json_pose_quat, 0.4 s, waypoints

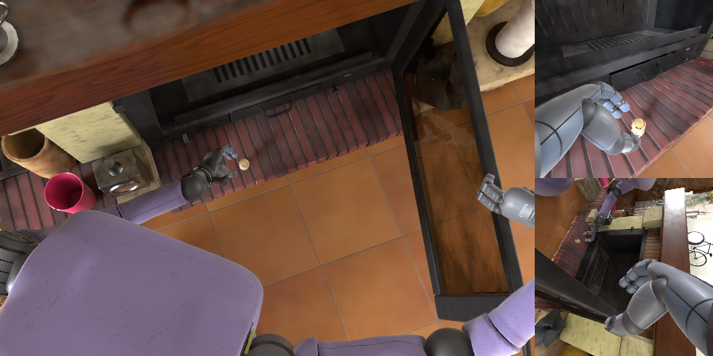R 645 -555 650, 69 10 -71, -13 99 1, 54, tips 17 5 105, 26 75 106, 7 75 106. L 623 20 95, 20 -52 -83, -87 -48 9, 41, tips 17 -12 105, 26 -69 107, 7 -69 107. Camera 299 -204 1615, 21 7 -98, 36 -93 1
{"right": {"position": [0.645, -0.555, 0.650], "rotation": [0.377, -0.060, 0.924, 0.030], "gripper": 0.054, "thumb": [0.017, 0.005, 0.105], "index": [0.026, 0.075, 0.106], "middle": [0.007, 0.075, 0.106]}, "left": {"position": [0.623, 0.020, 0.095], "rotation": [0.185, 0.829, -0.476, 0.229], "gripper": 0.041, "thumb": [0.017, -0.012, 0.105], "index": [0.026, -0.069, 0.107], "middle": [0.007, -0.069, 0.107]}}

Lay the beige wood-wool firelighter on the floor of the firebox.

{"right": {"position": [0.646, -0.555, 0.648], "rotation": [0.377, -0.060, 0.924, 0.031], "index": [0.026, 0.076, 0.106]}, "left": {"position": [0.624, 0.019, 0.085], "rotation": [0.184, 0.827, -0.476, 0.234], "index": [0.026, -0.068, 0.107], "middle": [0.007, -0.069, 0.106]}}
